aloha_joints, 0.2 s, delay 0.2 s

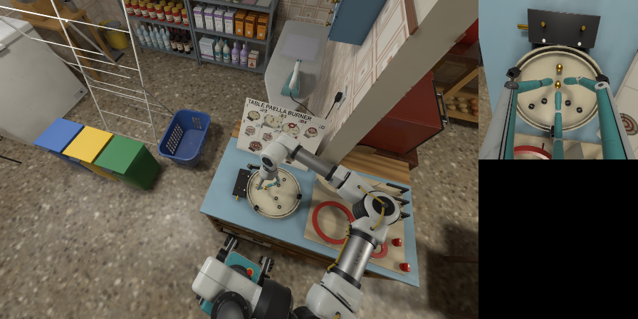R joints 99 15 -96 92 -86 86 -90, 472 82 887, -1 0 -100, 98 -22 -1, 27, tips 0 -20 199, 18 10 200, -17 10 199. Torso joints 292. Base. Camera 109 27 1798, 42 23 -88, 47 -88 0
[1.732, 0.257, -1.669, 1.611, -1.495, 1.494, -1.577, 0.16, 0.000, -0.020, 0.199, 0.018, 0.010, 0.200, -0.017, 0.010, 0.199, 0.292, 0.000, 0.000, 0.000]

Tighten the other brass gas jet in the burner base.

[1.729, 0.277, -1.655, 1.625, -1.504, 1.511, -2.538, 0.16, 0.000, -0.020, 0.199, 0.018, 0.010, 0.200, -0.017, 0.010, 0.199, 0.291, 0.000, 0.000, 0.000]
